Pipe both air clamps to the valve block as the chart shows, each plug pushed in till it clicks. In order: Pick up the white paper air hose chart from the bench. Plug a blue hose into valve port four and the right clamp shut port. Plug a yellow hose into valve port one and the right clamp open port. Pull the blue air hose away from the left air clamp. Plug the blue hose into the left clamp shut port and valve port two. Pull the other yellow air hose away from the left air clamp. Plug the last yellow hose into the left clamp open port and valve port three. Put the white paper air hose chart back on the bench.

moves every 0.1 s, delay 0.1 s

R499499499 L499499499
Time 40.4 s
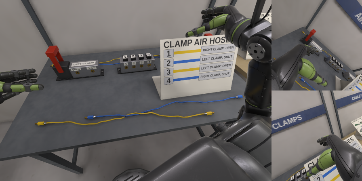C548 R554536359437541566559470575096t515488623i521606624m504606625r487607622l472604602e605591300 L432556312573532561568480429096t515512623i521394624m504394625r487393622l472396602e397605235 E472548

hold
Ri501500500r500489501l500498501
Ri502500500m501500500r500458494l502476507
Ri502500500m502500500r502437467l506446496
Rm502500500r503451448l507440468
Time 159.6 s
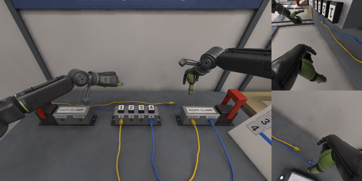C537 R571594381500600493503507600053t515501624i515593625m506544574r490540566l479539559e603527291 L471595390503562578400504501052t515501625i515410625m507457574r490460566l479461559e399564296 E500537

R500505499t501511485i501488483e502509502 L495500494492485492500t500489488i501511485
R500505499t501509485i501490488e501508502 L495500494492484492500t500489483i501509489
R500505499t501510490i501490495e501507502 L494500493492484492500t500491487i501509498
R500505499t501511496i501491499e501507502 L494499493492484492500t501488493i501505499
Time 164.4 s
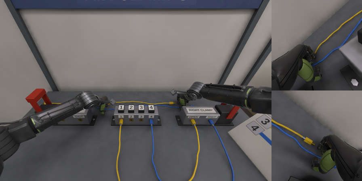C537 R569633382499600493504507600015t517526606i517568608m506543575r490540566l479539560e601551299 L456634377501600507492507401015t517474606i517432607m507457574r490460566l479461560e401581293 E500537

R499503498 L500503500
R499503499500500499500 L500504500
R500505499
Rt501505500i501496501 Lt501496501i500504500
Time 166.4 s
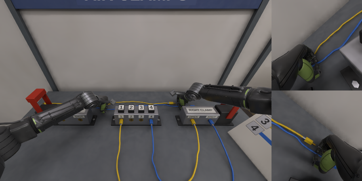C537 R569634383500600494504506600000t518533606i519551607m506543574r490540566l479539560e601552300 L456634378501600507492507401000t518466605i519449607m507457574r490460566l479461560e401581294 E500537

R500505496i501497500 L500505497t500498500m499500499r500500499l500500499
Rt500502499i500499500 Lt501494498i501505497m500500497r500500497l500500497
Rt500506497i500497498m500500498r500500498l500500498 Lt501491497i501508495l501500497
Rt501510496i501494497m500500497r500500497l501500497 Lt501491497i501509495m500500497r500500497
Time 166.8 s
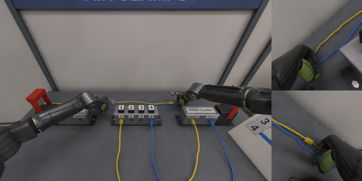C537 R569634383500600494504506600000t518533607i520550607m506543574r490540566l479539560e601552300 L456634378501600507493507401000t518465605i520449607m506457573r490460565l479461559e401581294 E500537

Rt501510495i502492496m500500497r500500497 Lm500500497r500500497l501499497
Rm500500497r500500497l501501497 Lm500500497r500500497
Rt501510495m500500497r500500497 L499505498m500500497r500500497l500500498
Rm500500497r500500497l500500498 Lt501491496m500500497r500500497l500500498
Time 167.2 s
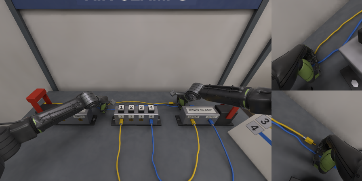C537 R569634383500600494504506600000t518535606i519550606m506544571r490540563l479539556e601552300 L456634378501600507492508401000t518464605i520449607m506457569r490460561l479460555e401581294 E500537

Rm500500497r500500497l500500498 Lm500500497l500500498
Rm500500497l500500498 Lm500500497r500499497l500499498
R501503498m500500497r500501497l500501498 L499504498l500499498
R501499498m500500497l500501498 L499499498m500499498
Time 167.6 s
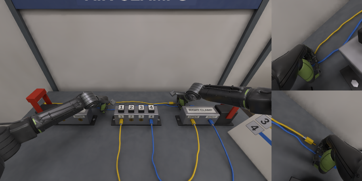C537 R569634383500600494504506600000t518535606i519550606m506544567r490540559l479540554e601552300 L456634378501600507492508401000t518464605i520449607m507457565r490460558l479460553e401581294 E500537

R501493498m500500497 L499494498r499499499l500499499
R500486498501500500500m500501498r499501499l500501499 L499487499i502510494m500499499
R499477498502500500500t501511494i502491495l500501499 L499479498502500500500r500498499
R497464495506499500500m500501499r499501499 L498465496505499500500i502510493
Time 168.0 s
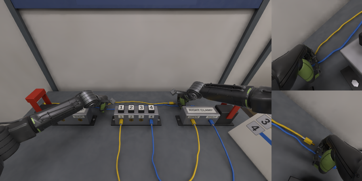C537 R569632382500600493504507600000t518535607i519550607m507544563r490541557l478541552e602550298 L456632377501600507492507400000t517464606i519449608m507456563r490459556l478458551e401580293 E500537

R496452492511499500500r500502499e516476484 L496452494509499500500t501490495
R495445490513499500500 L495446493510499500500
R494445490512500500500 L495446492510498500500
R493446490512500500500t501512494 L495446492509498500500e488481495
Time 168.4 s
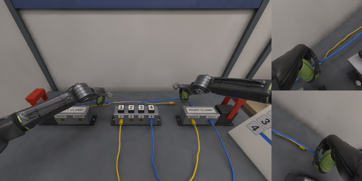C537 R568613380500600507503493600000t518534607i519550608m507545563r490543556l478542551e609541292 L455614376501598518494518402000t517464606i519449608m507455563r490457556l478458551e396575291 E500537

R493448489511499500500 L493447491509499499500e488480494
R491449487510499500500 L492448490509499499500e489482493
R489448485510499499500 L491447489508499500500
R489448484510500499500i502490493e507485485 L491447488508499500500
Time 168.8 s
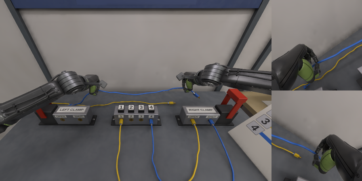C537 R565591376500597524502476597000t517534607i519550608m507545563r490543556l478542551e615535284 L452591373501595531496531405000t517464606i519449608m507455563r490457556l478458551e390567288 E500537

R489448484510500500500e505485486 L490448488508499500500
R489448485510499500500e504486487 L490448488508499500500
R489449485510499500500e503487488 L491448489508499500500
R489449484510499500500e502487488 L491447489508499500500
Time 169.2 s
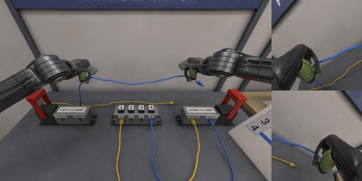C537 R560569371501592539501461592000t518535607i520550608m507545563r490543556l478542551e617529277 L448569369500591542498542410000t517464606i519449608m507455563r490457556l478458551e386560285 E500537

R489449484510499500500e500486489 L491448488508499500500
R489449484510500500500e499486491 L491448488509499500500
R490452485510500500500e498487492 L491452489508499500500
R494470491 L494470493
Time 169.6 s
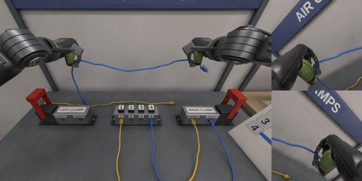C537 R556547365500585553501447585000t518535607i520550608m507545563r490543556l478542551e618523272 L444546365500584554499554416000t517464606i519449608m507455563r490457556l478458551e384553283 E500537

L498488497
R500499500 L500498500500500500500
hold
hold
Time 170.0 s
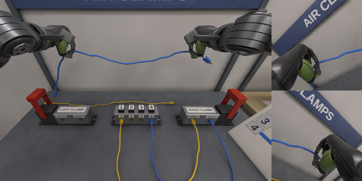C537 R554539363500582557500443582000t518535607i520550608m507545563r490543556l478542551e617520271 L442538364500582557500557418000t517464606i519449608m507455563r490457556l478458551e384551283 E500537

R500498498501500500500
L500499497
hold
hold
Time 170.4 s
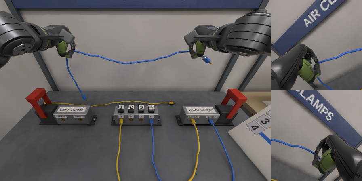C537 R554539363500582557500443582000t518535607i520550608m507545563r490543556l478542551e617521271 L442539363500582557500557418000t517464606i519449608m507455563r490457556l478458551e384551282 E500537

hold
hold
hold
hold
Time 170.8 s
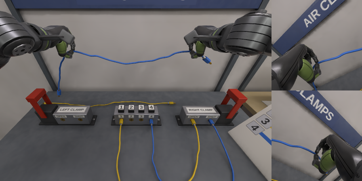C537 R554539363500582557500443582000t518535607i520550608m507545563r490543556l478542551e617521271 L442539363500582557500557418000t517464606i519449608m507455563r490457556l478458551e384551282 E500537

hold
hold
hold
hold
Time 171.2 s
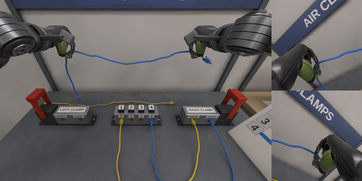C537 R554539363500582557500443582000t518535607i520550608m507545563r490543556l478542551e617521271 L442539363500582557500557418000t517464606i519449608m507455563r490457556l478458551e384551282 E500537

hold
hold
hold
hold
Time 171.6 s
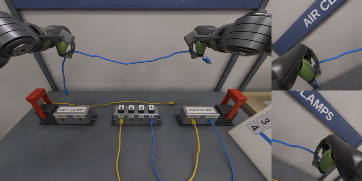C537 R554539363500582557500443582000t518535607i520550608m507545563r490543556l478542551e617521271 L442539363500582557500557418000t517464606i519449608m507455563r490457556l478458551e384551282 E500537

hold
hold
hold
hold
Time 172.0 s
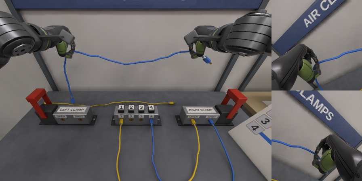C537 R554539363500582557500443582000t518535607i520550608m507545563r490543556l478542551e617521271 L442539363500582557500557418000t517464606i519449608m507455563r490457556l478458551e384551282 E500537

hold
hold
hold
hold
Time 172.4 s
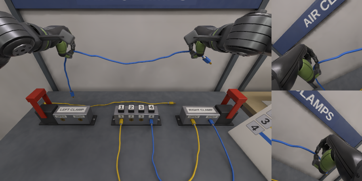C537 R554539363500582557500443582000t518535607i520550608m507545563r490543556l478542551e617521271 L442539363500582557500557418000t517464606i519449608m507455563r490457556l478458551e384551282 E500537

hold
hold
hold
hold
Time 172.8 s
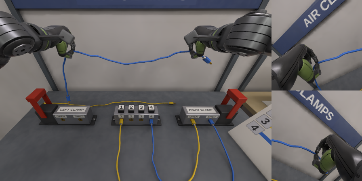C537 R554539363500582557500443582000t518535607i520550608m507545563r490543556l478542551e617521271 L442539363500582557500557418000t517464606i519449608m507455563r490457556l478458551e384551282 E500537

hold
hold
hold
hold
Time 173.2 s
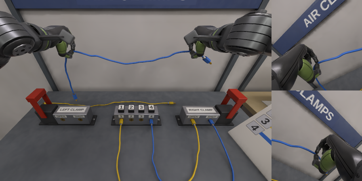C537 R554539363500582557500443582000t518535607i520550608m507545563r490543556l478542551e617521271 L442539363500582557500557418000t517464606i519449608m507455563r490457556l478458551e384551282 E500537

hold
B494500500
B482500499
L500497495501500500500 B467500499
